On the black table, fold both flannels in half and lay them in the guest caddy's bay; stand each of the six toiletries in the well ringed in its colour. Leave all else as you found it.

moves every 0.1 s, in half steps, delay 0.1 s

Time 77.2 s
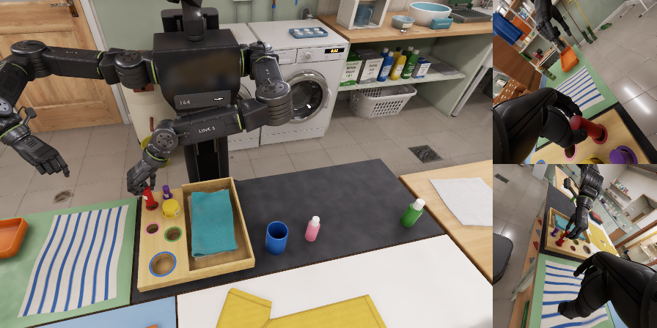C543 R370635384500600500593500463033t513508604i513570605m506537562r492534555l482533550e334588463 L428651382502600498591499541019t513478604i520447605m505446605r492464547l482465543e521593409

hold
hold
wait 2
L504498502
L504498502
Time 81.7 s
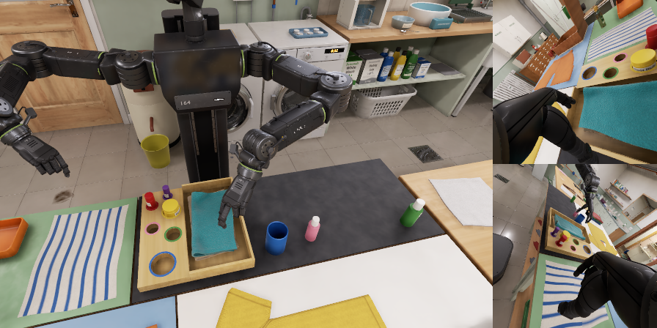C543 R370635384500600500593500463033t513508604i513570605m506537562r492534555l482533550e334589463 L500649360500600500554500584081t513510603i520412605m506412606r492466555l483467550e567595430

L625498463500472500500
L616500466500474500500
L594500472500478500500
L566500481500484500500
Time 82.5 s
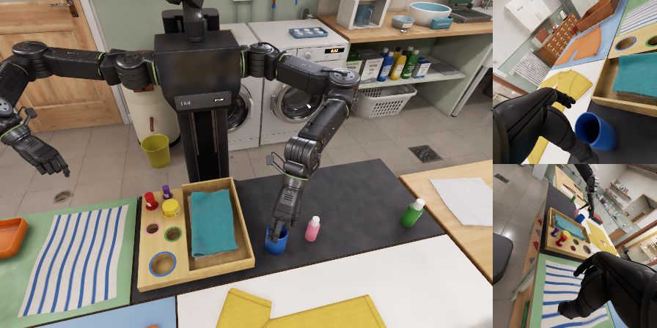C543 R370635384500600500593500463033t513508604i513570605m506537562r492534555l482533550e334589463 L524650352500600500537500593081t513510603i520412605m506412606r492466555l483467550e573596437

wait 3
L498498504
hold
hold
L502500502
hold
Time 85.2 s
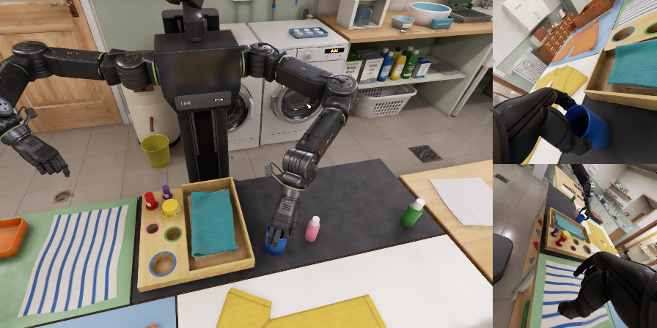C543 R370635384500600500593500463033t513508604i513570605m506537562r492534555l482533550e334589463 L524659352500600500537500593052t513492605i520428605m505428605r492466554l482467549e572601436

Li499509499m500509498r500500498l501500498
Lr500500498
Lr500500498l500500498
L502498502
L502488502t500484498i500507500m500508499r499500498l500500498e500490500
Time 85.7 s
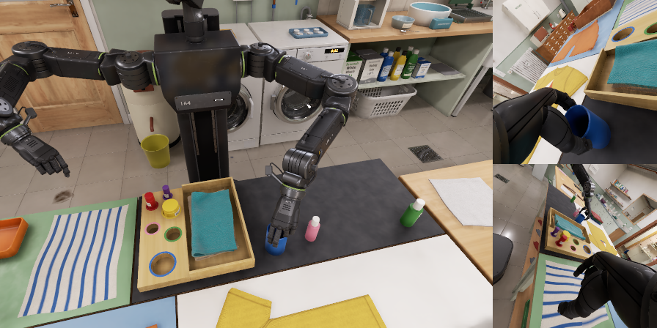C543 R370635384500600500593500463033t513508604i513570605m506537562r492534555l482533550e334589463 L524659352500600500537500593051t513493605i520429605m505429605r492466551l483467546e572601436

L502476502e500480498
L502456502r500500498l500499498e500476498
L502444502e504474502
L502442502
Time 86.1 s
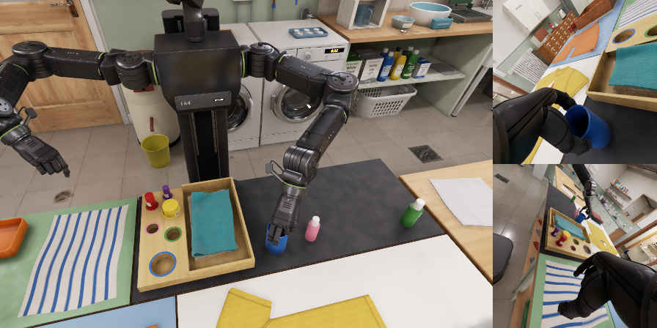C543 R370635384500600500593500463033t513508604i513570605m506537562r492534555l482533550e334590463 L524656352500600500537500593051t512492605i521429605m505429605r492466549l482467544e572598436

L502456504i499508500r500499499l500499499
L502476504
L500488502
hold
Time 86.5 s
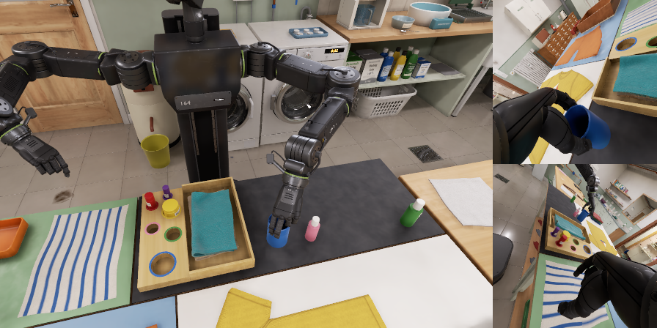C543 R370635384500600500593500463033t513508604i513570605m506537562r492534555l482533550e334589463 L524648352500600500537500593051t512492604i520429605m505429605r492465548l482465543e573595437

Lr499499499
L502498502
L500498502
L490490499
L474482495500502500500
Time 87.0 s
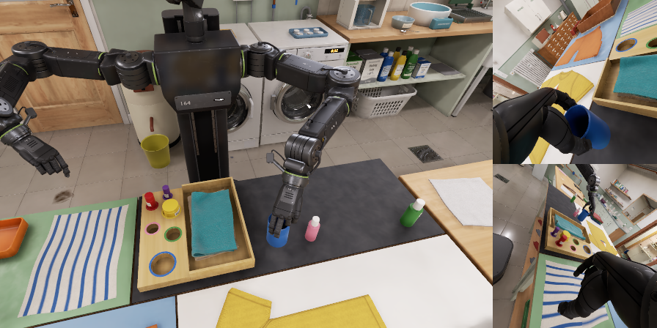C543 R370635384500600500593500463033t513508604i513570605m506537562r492534555l482533550e334589463 L524647352500600500537500593051t512492604i520429605m505429605r491464547l482465543e572595436

L445474490500504500500
L415472483500508500500
L390478478500508500500
L378486475500510500500e428492436
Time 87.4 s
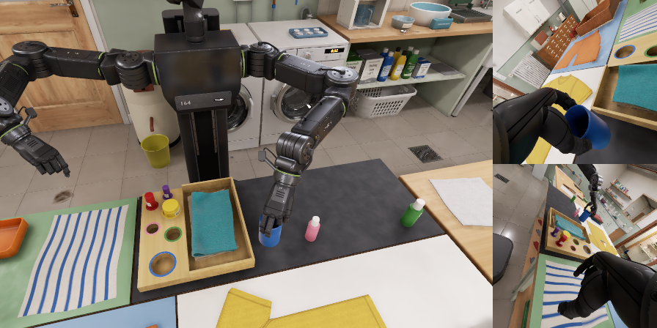C543 R370635384500600500593500463033t513508604i513570605m506537562r492534555l482533550e334589463 L516644350500600500539500592051t512492604i520429605m505429605r491464547l482465543e569593432

Re500502498 L374492475500510502500e420492435
L374496473500510502500e412494438
L374498473500510502500
L374498473498510500500
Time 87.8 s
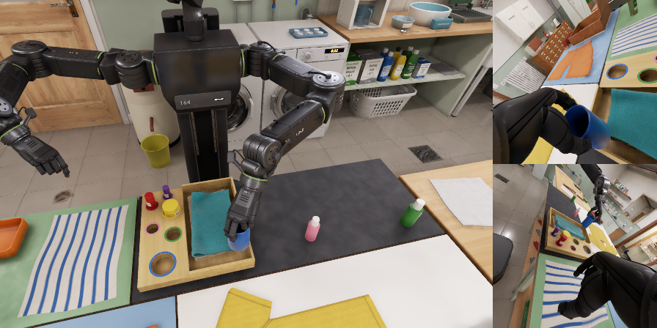C543 R370635384500600500593500463033t513508604i513570605m506537562r492534555l482533550e334590463 L492643344500600501545499590051t512492604i520429605m505429605r491464547l482465543e552592419

L374498475498510500500
L374498475498510502500
L374498475500510502500e385508466
L376500475500510502500e376508471
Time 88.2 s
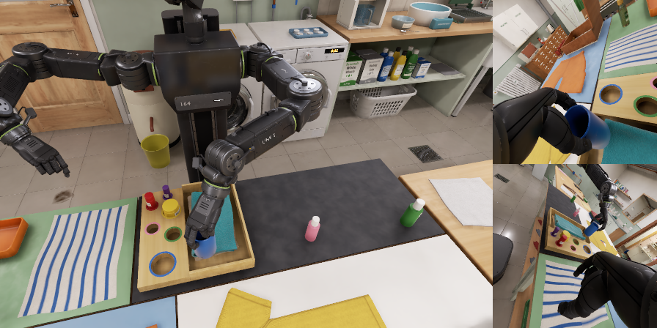C543 R370635384500600500593500463033t513508604i513570605m506537562r492534555l482533550e334590463 L473643340500600501549499587051t512492604i520429605m505429605r491464547l482465543e538593413

L384512476500510500500
L398526479500508500500
L431536487498506502500t502484498
L462538494
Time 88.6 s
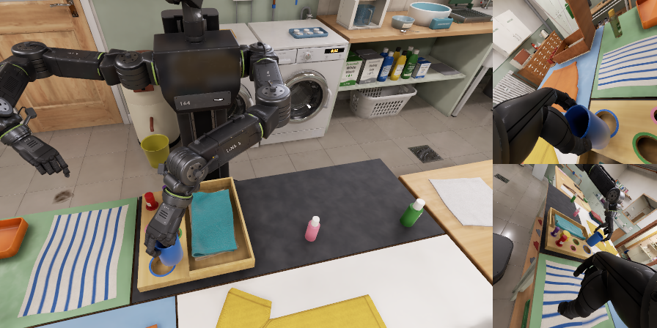C543 R370635384500600500593500463033t513508604i513570605m506537562r492534555l482533550e334589463 L451645335500600502555498584051t512492604i520429605m505429605r491464547l482465543e514597408

L490526499
hold
hold
L502500504
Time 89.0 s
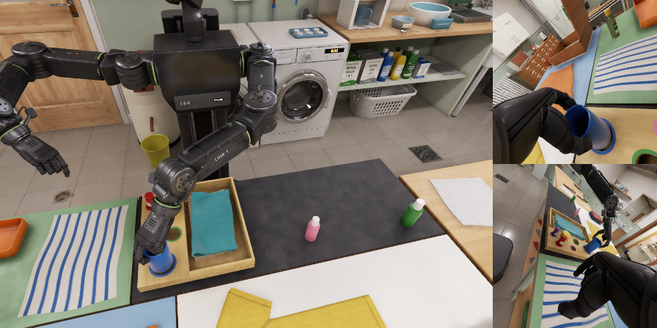C543 R370635384500600500593500463033t513508604i513570605m506537562r492534555l482533550e334589463 L448650334499600501555499583051t513492604i520429605m505429605r491464547l482465543e512599408

hold
hold
hold
hold
hold
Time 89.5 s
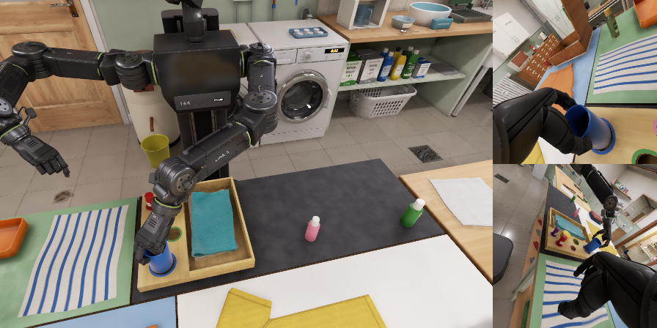C543 R370635384500600500593500463033t513508604i513570605m506537562r492534555l482533550e334589463 L448650334499600501555500583051t513492604i520429605m505429605r491464547l482465543e512600408

L504496504
Lt500484498
hold
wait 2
L502500502
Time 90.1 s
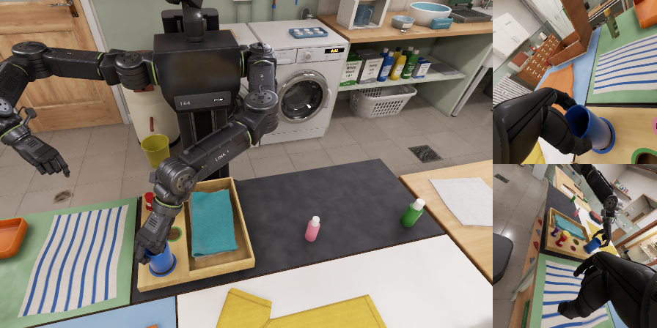C543 R370635384500600500593500463033t513508604i513570605m506537562r492534555l482533550e334589463 L448650334499600501555500583051t513492604i520429605m505429605r491464547l482465543e513599408

L502504502
L502508502
L502510502
L502514504
L502518504
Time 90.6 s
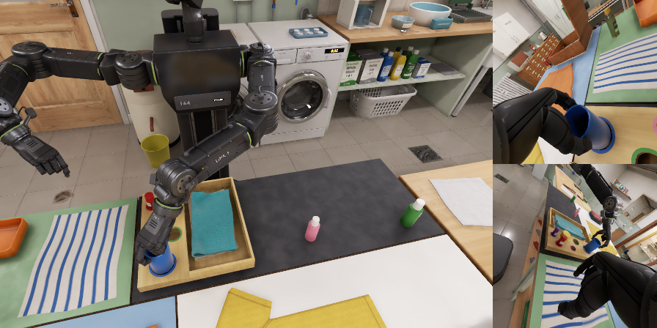C543 R370635384500600500593500463033t513508604i513570605m506537562r492534555l482533550e334589463 L448651334499600501555500583051t513492604i520429605m505429605r491464547l482465543e512600408

L502522504
L502524502e490524501
L502520502e490522501
L502514504e494518501
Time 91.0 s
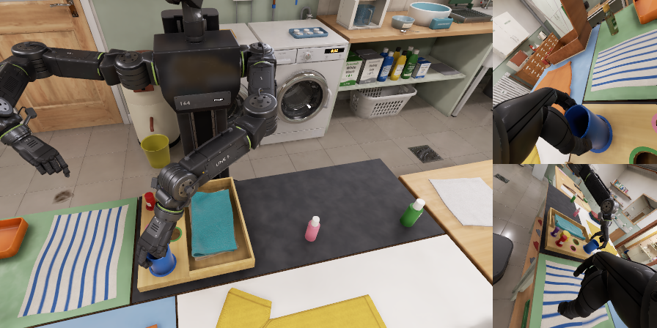C543 R370635384500600500593500463033t513508604i513570605m506537562r492534555l482533550e334589463 L448655334499600501555500583051t513492604i520429605m505429605r491464547l482465543e512603409

hold
L502502504
hold
hold
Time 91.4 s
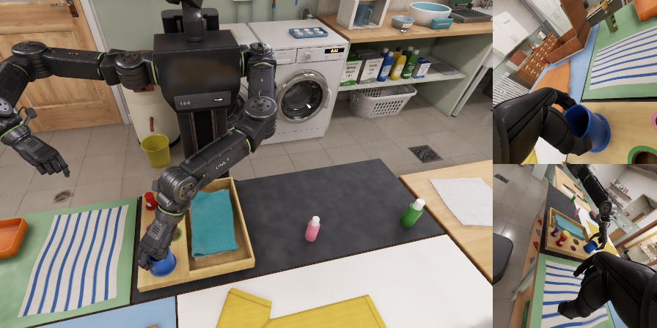C543 R370635384500600500593500463033t513508604i513570605m506537562r492534555l482533550e334589463 L448657334499600501555500583051t513492604i520429605m505429605r491464547l482465543e512605409

hold
L502496502t500488500i499506500m500506500
Lt500496500i500502500m500502500
Lt500501500i500499500m500499500
L502492504t500501500
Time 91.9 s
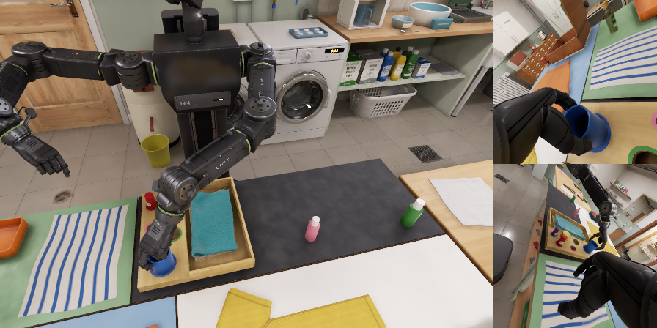C543 R370635384500600500593500463033t513508604i513570605m506537562r492534555l482533550e334589463 L448657334499600501555500583053t512493604i520428606m506428605r491464547l482465543e512605409

L502480504t500501500i500498500m500498500
L508462505t500502500i500497500m500498500
L529446509500498500500t500506500i500494500m500495500r500501501l500500501
L559440516500494498500t500508500i500493500m500493500r501502503l501502502
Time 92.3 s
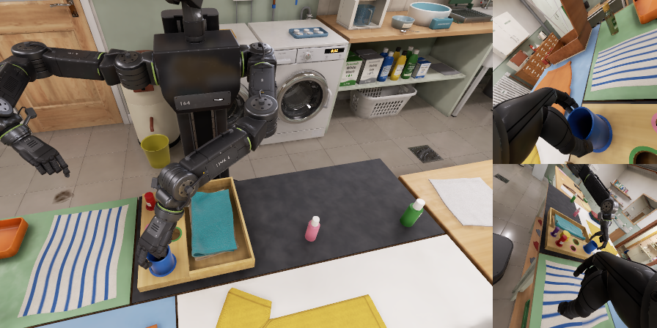C543 R370635384500600500593500463033t513508604i513570605m506537562r492534555l482533550e334589463 L448653334499600501555500583057t512496604i521425606m506426605r491464547l482465543e512603409

L594456526500490498500t500506500r500501505l500501504
L619476533500486500500i499498500e621478517
L633492536500484500500r500500502l500500502e628482528
L639498537500484500500r500500502l500500503
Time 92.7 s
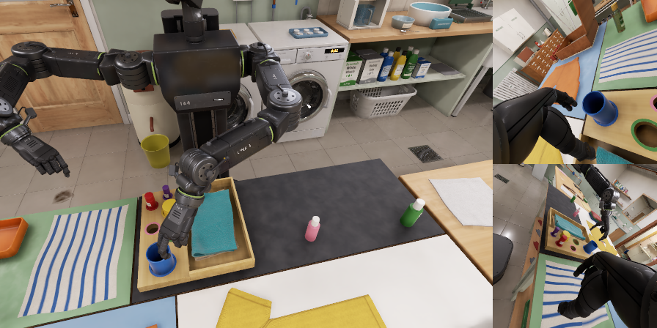C543 R370635384500600500593500463033t513508604i513570605m506537562r492534555l482533550e334589463 L464646338499600501550500587071t512503604i520419606m506420605r491466552l481466546e528599410

L639500537502484500500t500499500
L639500537502486500500r500500502
L639500537502486500500r500500502l501500501
L639502537500484498500e596492561
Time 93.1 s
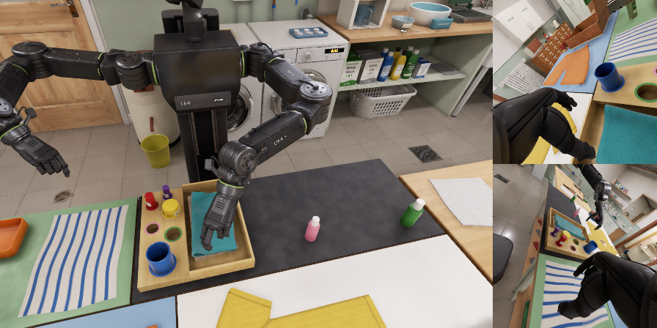C543 R370635384500600500593500463033t513508604i513570605m506537562r492534555l482533550e334589463 L487646344499600500542500591070t512502604i520419606m506420605r492466554l481467549e549597417

L639502537500484498500
L639502537500484498500r500500501l500500501
L637500537502484500500
L637500537502484500500
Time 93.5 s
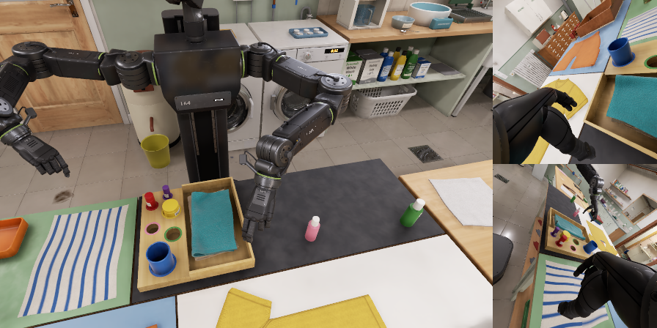C543 R370635384500600500593500463033t513508604i513570605m506537562r492534555l482533550e334589463 L510647350500600500533500594070t512502604i520419606m506420605r492466555l482467550e565596428

L637500537500484500500e563496573
L637500537500484498500
L633500534500486498500
L627500534500486498500
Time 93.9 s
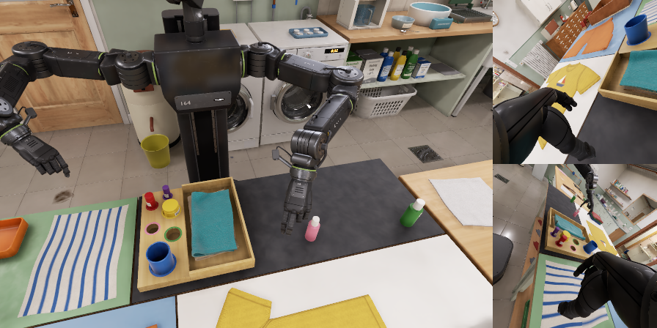C543 R370635384500600500593500463033t513508604i513570605m506537562r492534555l482533550e334589463 L536647357500600500523500597070t512502604i520419606m506420605r492466555l482467550e578596445

L604500527500488500500
L574500520
L541500512500496500500
hold
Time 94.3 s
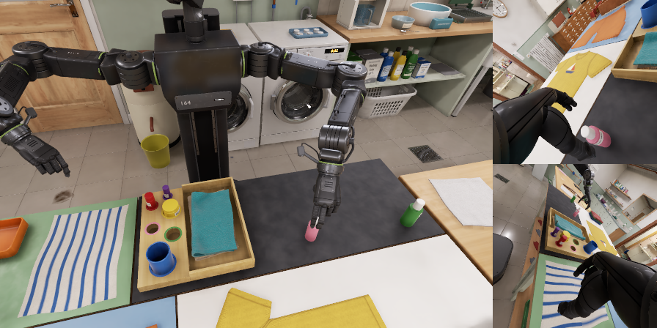C543 R370635384500600500593500463033t513508604i513570605m506537562r492534555l482533550e334589463 L550647360500600500518500598070t512502604i520419606m506420605r492466555l482467550e582597452

hold
L500498502
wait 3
L500500500
L498500500
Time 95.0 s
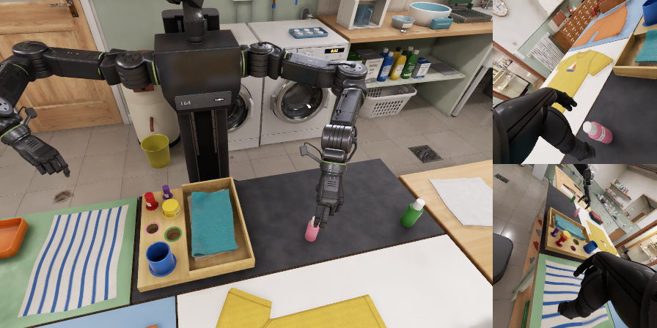C543 R370635384500600500593500463033t513508604i513570605m506537562r492534555l482533550e334589463 L551647360500600500518500598070t512502604i520419606m506420605r492466555l482467550e583597453

hold
hold
hold
L500508502t500497500i500502500m500503500
L500518502t500495500i500504500m500505500
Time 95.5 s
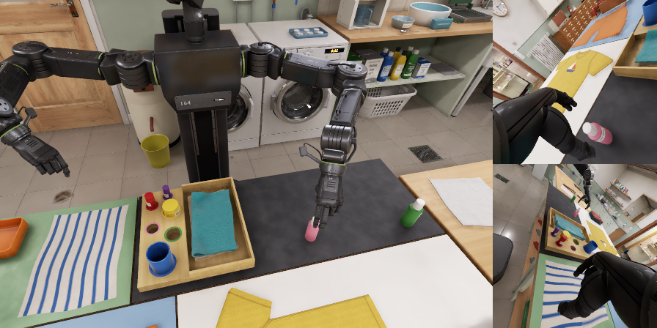C543 R370635384500600500593500463033t513508604i513570605m506537562r492534555l482533550e334589463 L551647360500600500518500598070t512502604i520419606m506420605r492466555l482467550e583597453

L500534502t500495500
L502542502t500495500i500504500m500505500
L502540502t500495500i500504500m500505500
L502534502t500495500i500504500m500505500
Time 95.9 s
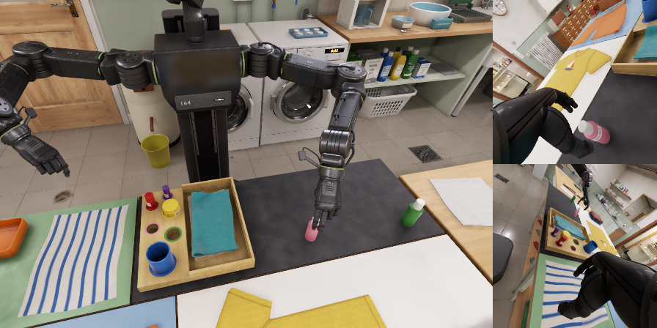C543 R370635384500600500593500463033t513508604i513570605m506537562r492534555l482533550e334589463 L551652360500600500518500598060t513496604i520424606m506425605r492466555l482467550e582599452

L500520502t500495500i500504500m500505500
Lt500496500i500504500m500505500
Lt500496500i500504500m500505500
Lt500496500i500504500m500505500
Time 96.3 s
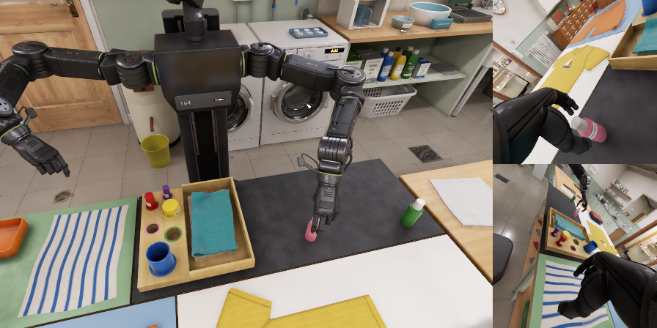C543 R370635384500600500593500463033t513508604i513570605m506537562r492534555l482533550e334589463 L551656360500600500518500598048t513491605i520429606m506431605r492466555l482467550e582601452

Lt500496500i500504500m500505500
Lt500496500i500505500m500505500
Lt500496500i500505500m500505500
Lt500496500i500505500m500505500
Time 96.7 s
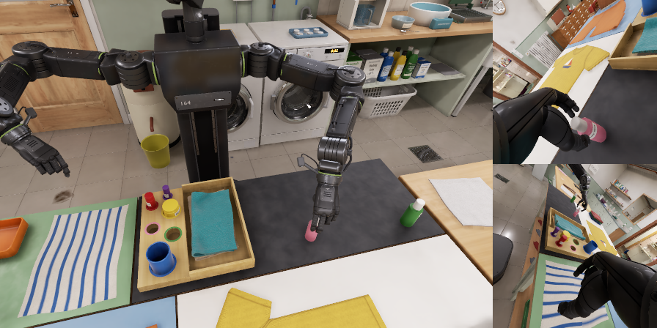C543 R370635384500600500593500463033t513508604i513570605m506537562r492534555l482533550e334589463 L551656360500600500518500598038t513486605i520434606m505437605r492466555l482467550e582601452

Lt500496500i500506500m500505500
Lt500496500i500506500m500506500
Lt500496500i500506500m500506500
Lt500496500i500506500m500506500
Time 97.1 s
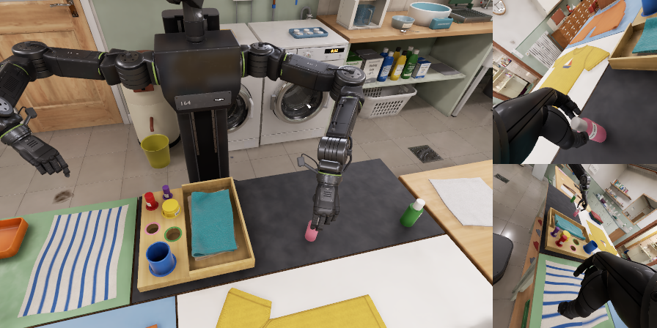C543 R370635384500600500593500463033t513508604i513570605m506537562r492534555l482533550e334589463 L551656360500600500518500598027t513482605i520441606m505444606r492466555l482467550e582601452

Lt500495500i500506500m500506500
Lt500495500i500506500m500506500
Lt500498500i500506500m500501500
Lt500501500i500506500
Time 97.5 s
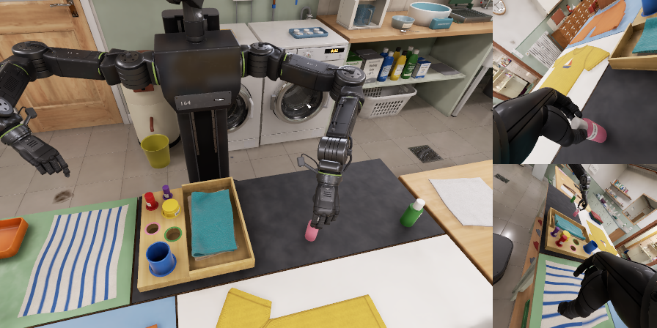C543 R370635384500600500593500463033t513508604i513570605m506537562r492534555l482533550e334589463 L551656360500600500518500598016t513478605i520448606m506449606r492466555l482467550e582601452

Li500507500m500500499
Lt500492498i500503499m500505498
Lt501485496i499503497m499507497r500500497l500500498
Lt501488497i499501498m499505498l501500498
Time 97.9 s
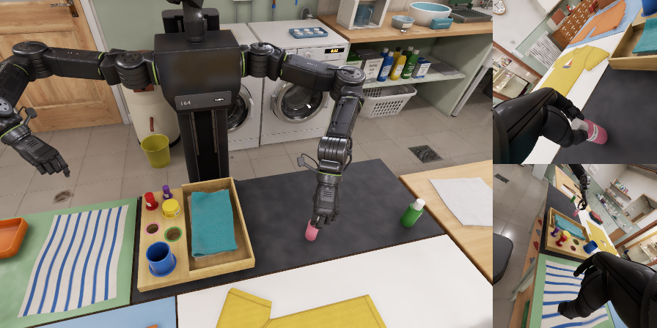C543 R370635384500600500593500463033t513508604i513570605m506537562r492534555l482533550e334589463 L551656360500600500518500598015t512479605i520453606m506450605r492466555l482467550e582601452

Lt501489497i499503498m500505498
L502496502t501489498i499504499m500506498r500500498l501500498
L502488502t501488497i499505498m500507497r500500498
L502476502r500500498l500500498e500484498
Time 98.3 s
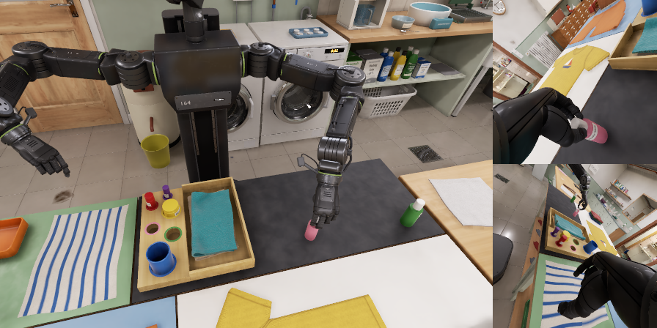C543 R370635384500600500593500463033t513508604i513570605m506537562r492534555l482533550e334589463 L551656360500600500518500598013t513476605i520451605m505450606r492466552l482467547e582601452

L500458502r500500498l500500498
L500444502t500488497r500500498
L500444502
L502454502t500486496i499506498m499508496r500499498l500499498
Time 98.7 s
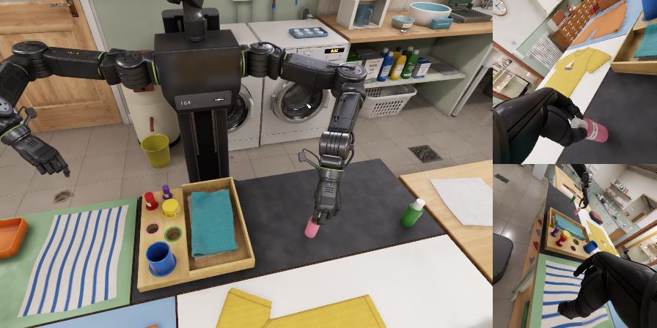C543 R370635384500600500593500463033t513508604i513570605m506537562r492534555l482533550e334589463 L551651360500600500518500598013t513476605i520452605m505450606r492466550l482467545e583598452

L502474502t500484495m499509496
hold
L500496502i499506498m500509496r500499499l500499499
Lm500510496
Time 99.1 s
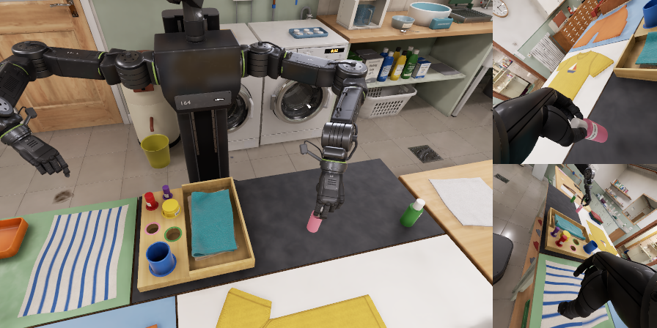C543 R370635384500600500593500463033t513508604i513570605m506537562r492534555l482533550e334589463 L551645360500600500518500598012t513476604i520452605m504450605r492465548l482466544e583596453

hold
L498498504
L486498502500502500500
L466498502500506500500
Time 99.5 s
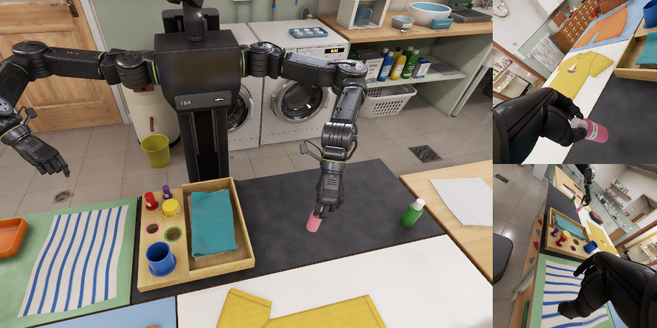C543 R370635384500600500593500463033t513508604i513570605m506537562r492534555l482533550e334589463 L551645360500600500518500598012t513476604i520452605m505450606r492465547l482465543e583596453

L431496503500514500500
L401494504500520498500
L379492503500524498500e475494451
L369492502500524498500e466492444
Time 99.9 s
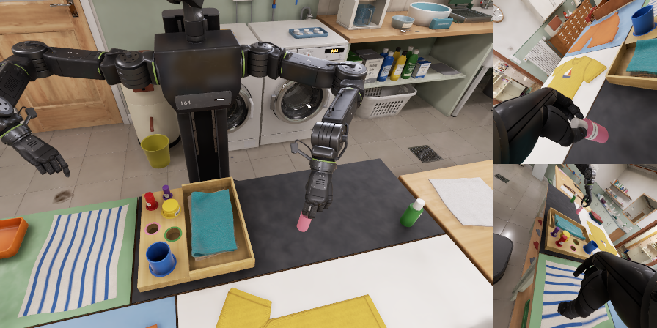C543 R370635384500600500593500463033t513508604i513570605m506537562r492534555l482533550e334589463 L541645360500600500524500597012t513476604i520452605m505451606r492465547l482465543e581596449

L365492502500524500500e460490439
L365494504500526500500e454492437
L367492504500526500500
L367492504500526500500
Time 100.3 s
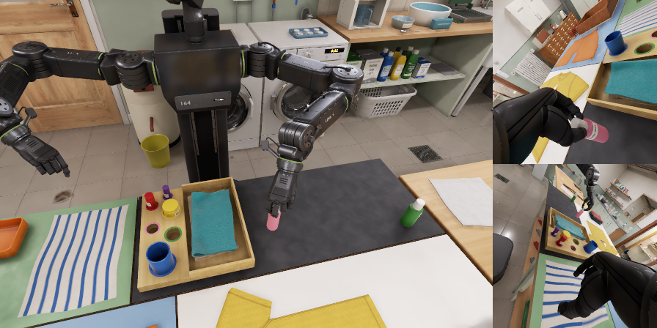C543 R370635384500600500593500463033t513508604i513570605m506537562r492534555l482533550e334590463 L516643360502600500540499592012t513476604i520452605m505451606r492465547l482465543e573594437

L367492504500526500500
L365492504500526502500
L365492504500526502500
L367494504500526500500e420494439
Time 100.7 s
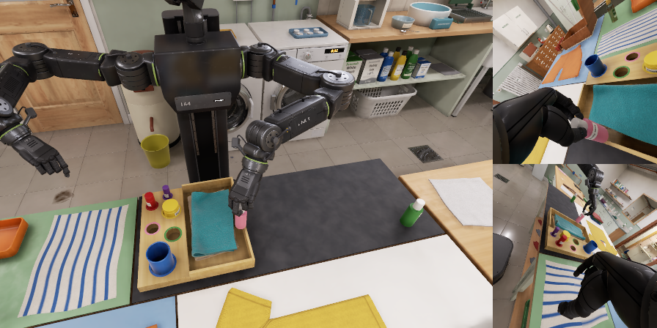C543 R370635384500600500593500463033t513508604i513570605m506537562r492534555l482533550e334590463 L496642360502600500552499586012t513476604i520452605m505451606r492465547l482465543e565594428

L367494506500526500500
L367492504500526500500
L367492504500526500500
L367492504500526500500
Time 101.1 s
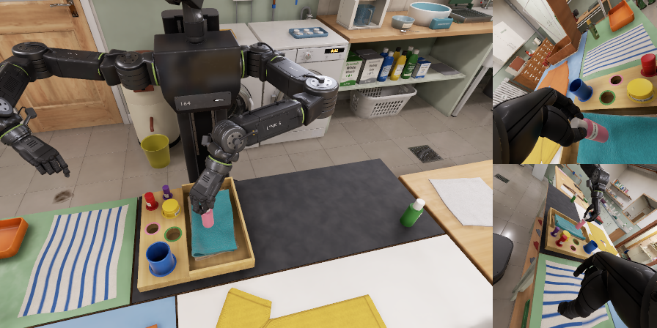C543 R370635384500600500593500463033t513508604i513570605m506537562r492534555l482533550e334590463 L472642360503600501564498577012t513476604i520452605m505451606r492465547l482465543e550594418

L367492504498526500500e392502460
L369494504498526500500m500511495r499499499e389498468
L375504505498524502500
L389518504498522502500
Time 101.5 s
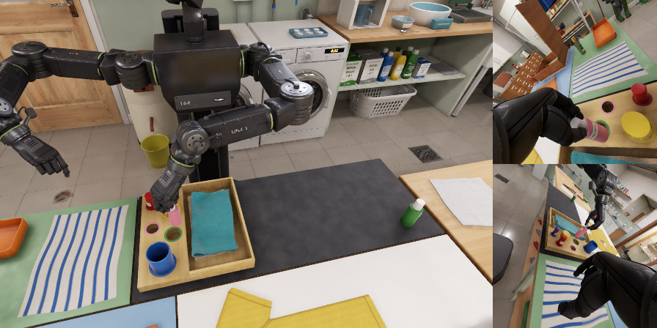C543 R370635384500600500593500463033t513508604i513570605m506537562r492534555l482533550e334589463 L449641360503600500575497566012t513476604i520452605m505451606r492464547l482465543e532594411

L423530504500514502500
L460536502
L488528501
L500514502498502500500
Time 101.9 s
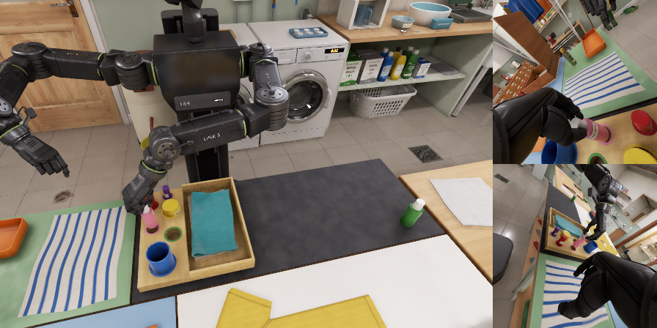C543 R370635384500600500593500463033t513508604i513570605m506537562r492534555l482533550e334590463 L433646361503600500581497558012t513476604i520452605m505451606r491464547l482465543e518598409

hold
hold
hold
L502500500
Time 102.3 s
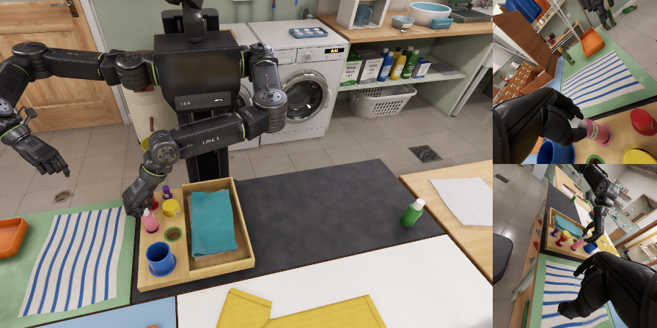C543 R370635384500600500593500463033t513508604i513570605m506537562r492534555l482533550e334590463 L433647361503600500582497557012t513476604i520452605m505451606r491464547l482465543e518599408

L502504500
L502508500
L502512502
L502516502
